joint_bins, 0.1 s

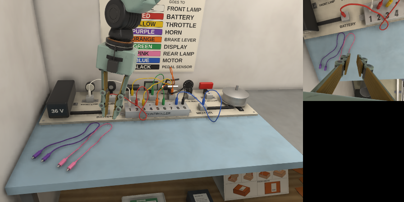R joints -53 56 79 11 41 62, 580 787 980, -5 14 -99, -29 -95 -12, 26. Torso joints 252. Base. Camera -120 771 1414, 86 -17 -49, -16 -99 6

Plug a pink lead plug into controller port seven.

129 132 122 144 138 121 38 128 128 128 128
